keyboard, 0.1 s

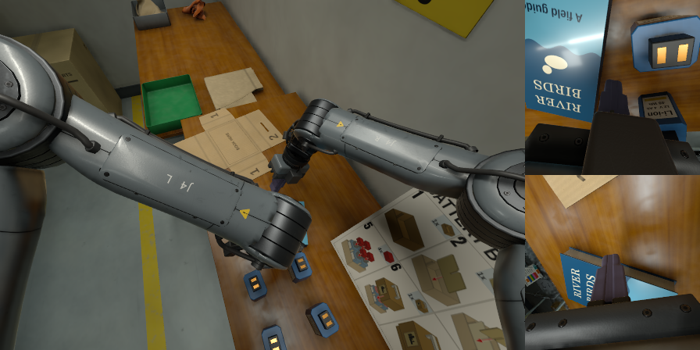R 37 559 324, -35 93 -12, 89 37 27, 0. L 24 556 138, 1 99 12, -3 12 -99, 0. Base. Head 9 57. Camera 1497, 0 84 55, 100 0 0

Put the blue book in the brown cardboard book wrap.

R> f5 L> f5 w1
